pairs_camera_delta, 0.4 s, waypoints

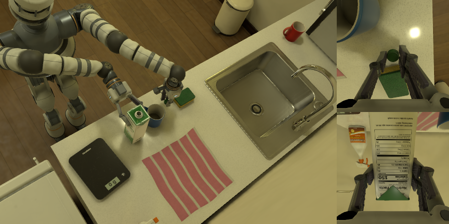R -131 22 1209, 55 83 -7, 78 -48 39, 65. L -6 -54 1418, -18 43 89, -35 -87 35, 26. Camera 1284, 18 -42 -89

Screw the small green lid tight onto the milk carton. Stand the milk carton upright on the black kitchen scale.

R: position x=-15 y=-24 z=-6 rotation rx=+0.8 ry=-2.6 rz=-6.7 grip=-6 | L: position x=-20 y=-39 z=-78 rotation rx=+1.8 ry=-6.3 rz=-14.4 grip=-10
